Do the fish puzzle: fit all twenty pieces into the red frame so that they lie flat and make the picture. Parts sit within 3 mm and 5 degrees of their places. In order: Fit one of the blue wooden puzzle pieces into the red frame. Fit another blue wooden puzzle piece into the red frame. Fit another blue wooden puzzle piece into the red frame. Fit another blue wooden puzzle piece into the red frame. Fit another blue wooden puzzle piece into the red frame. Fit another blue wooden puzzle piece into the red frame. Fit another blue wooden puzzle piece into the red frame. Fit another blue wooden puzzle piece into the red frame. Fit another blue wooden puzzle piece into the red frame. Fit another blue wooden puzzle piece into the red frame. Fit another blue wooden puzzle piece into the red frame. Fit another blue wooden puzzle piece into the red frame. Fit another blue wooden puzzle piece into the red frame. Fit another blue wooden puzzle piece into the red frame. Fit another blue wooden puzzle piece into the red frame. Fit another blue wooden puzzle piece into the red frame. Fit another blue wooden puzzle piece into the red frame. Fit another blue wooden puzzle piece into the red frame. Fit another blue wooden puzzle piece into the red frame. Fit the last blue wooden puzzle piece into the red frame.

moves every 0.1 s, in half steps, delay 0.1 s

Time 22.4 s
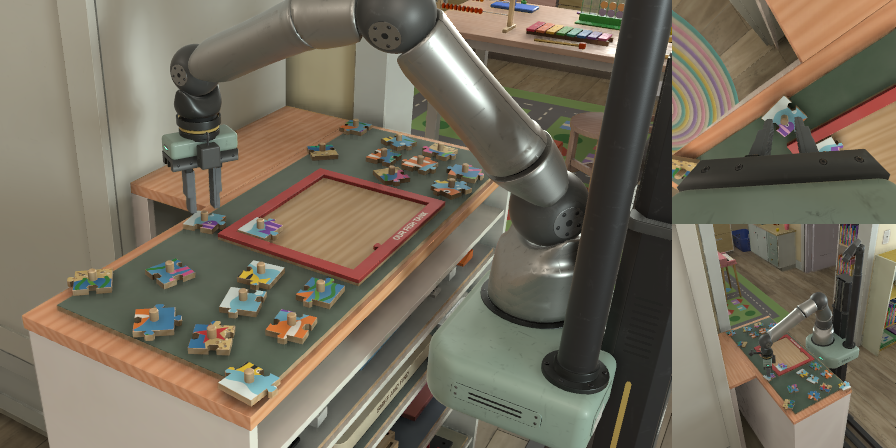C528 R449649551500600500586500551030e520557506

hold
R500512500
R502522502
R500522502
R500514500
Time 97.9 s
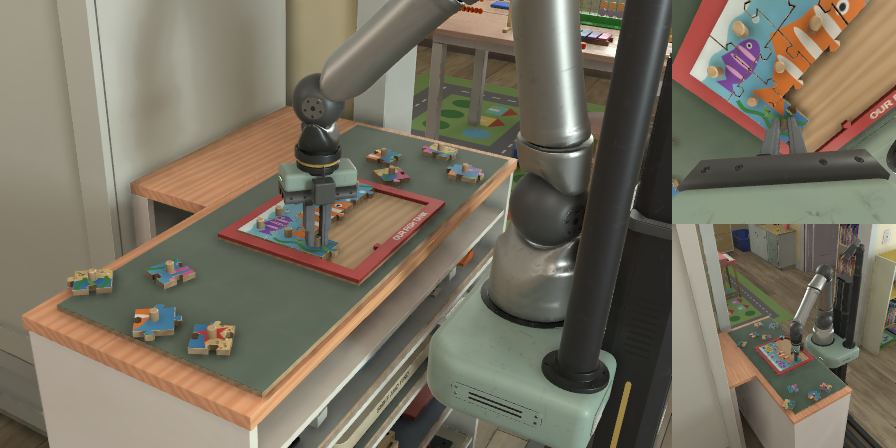C528 R496652529500600500596500527013e563535515

hold
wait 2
R498484498
R494468492500496500500
R479464477500488500500
R460470460500480500500
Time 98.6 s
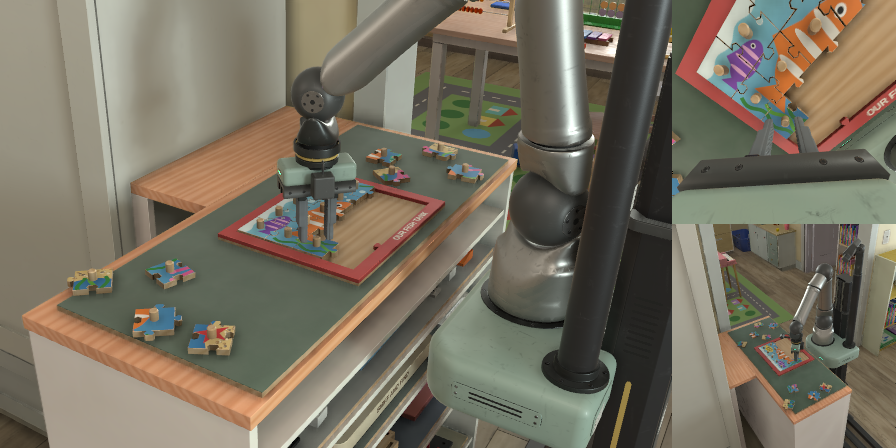C528 R496649529500600500596500528030e566534516

R441480443500472500500
R428488430498464500500
R417496419500460500500
R413500415500460500500
R413502413498460500500
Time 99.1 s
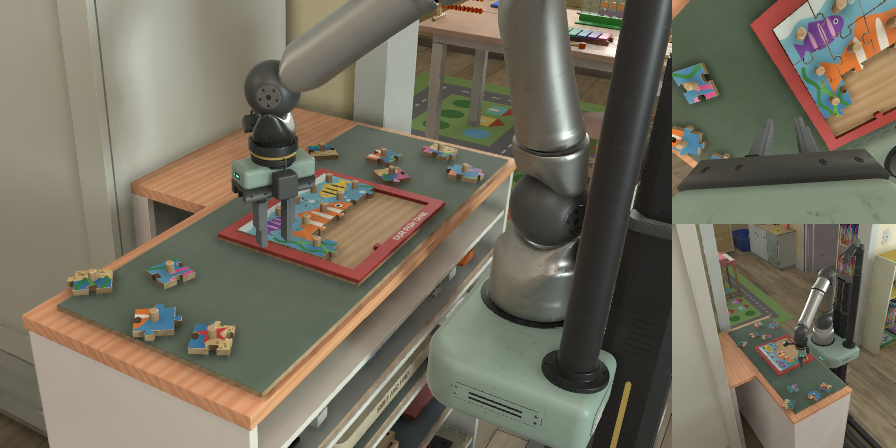C528 R479644512500600500584500555030e555537508

R411500415498460502500
R411500415500460502500
R413504417500462500500
R423508426500468500500e439546460
R438512440500476502500e452542465
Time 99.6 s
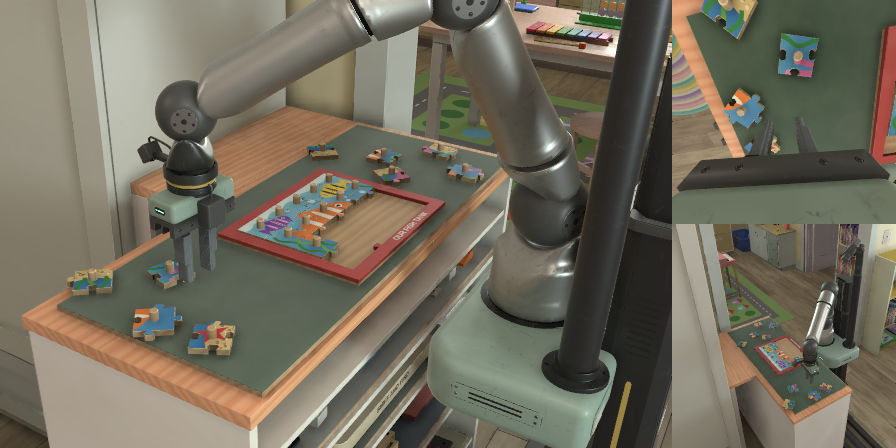C528 R454644489501600500557499582030e535548496

R459516458498484502500
R475520477498490500500
R487516491
R496512496
R500506500
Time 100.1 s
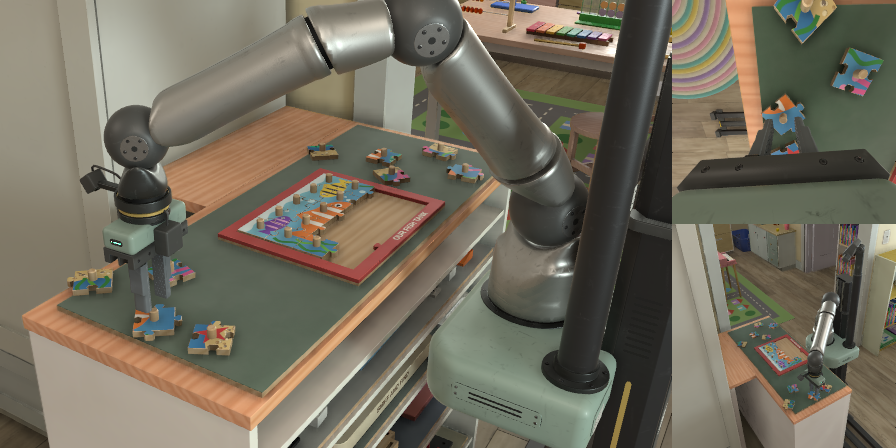C528 R443648478501600500545500589030e526556491

hold
hold
R500512500
R500522500
R500522500
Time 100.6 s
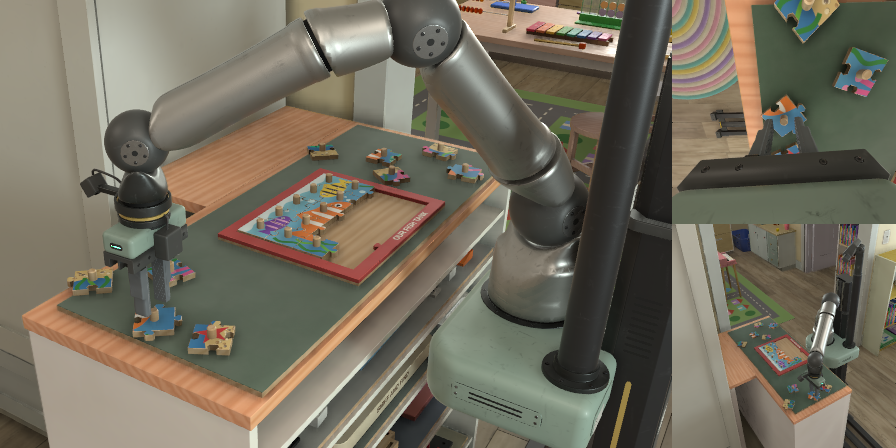C528 R443651478500600500545500589030e525557491

R500514500
hold
hold
R500500500500500502470
hold
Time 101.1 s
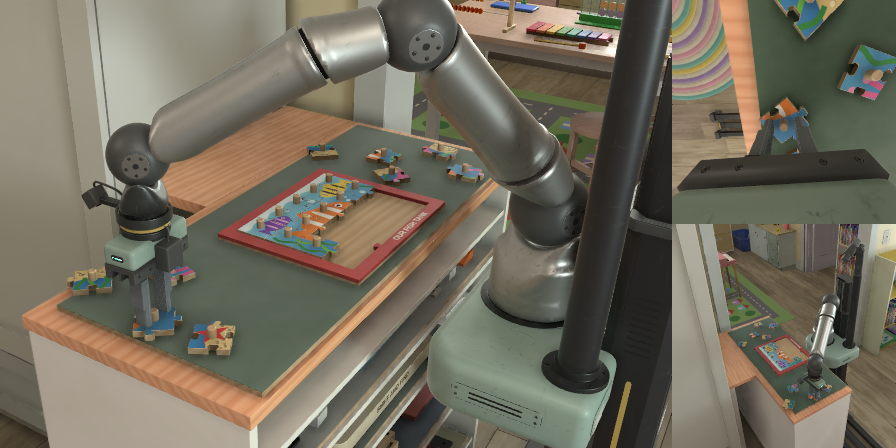C528 R443654478500600500545500589030e524557490

hold
hold
hold
hold
R500482500
R502466504
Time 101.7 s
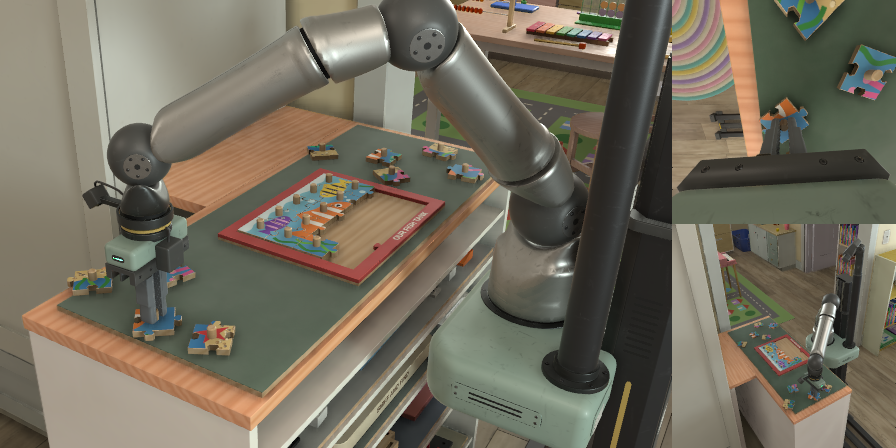C528 R443653478500600500545500589011e525557490

R513456513500504500500
R526456527500510498500
R543464544500514500500
R556478561500518500500
R566490572500522500500
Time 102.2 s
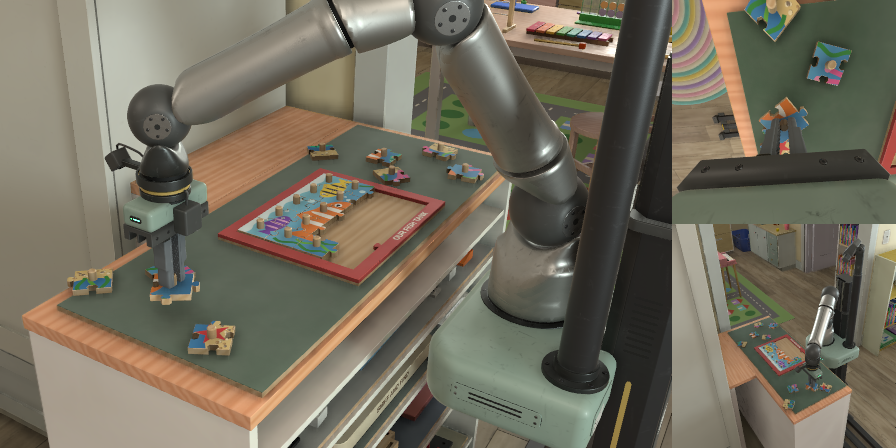C528 R450643486499600500552501585011e532550494

R573498578502524498500
R575500578502522498500
R573500578500522500500
R573500578500524500500
R575500578500524500500
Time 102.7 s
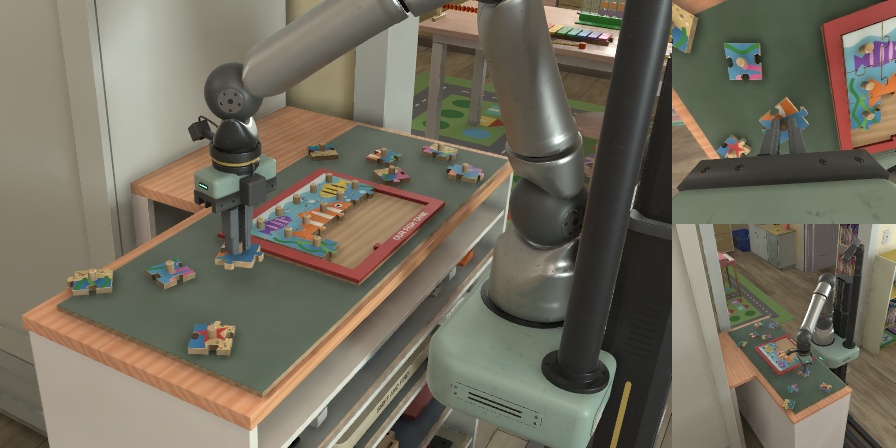C528 R473642509499600500572501570011e552538507

R575500578500522498500
R575498580500522498500
R573500578502522500500
R573500578502524500500
R564504568500522500500
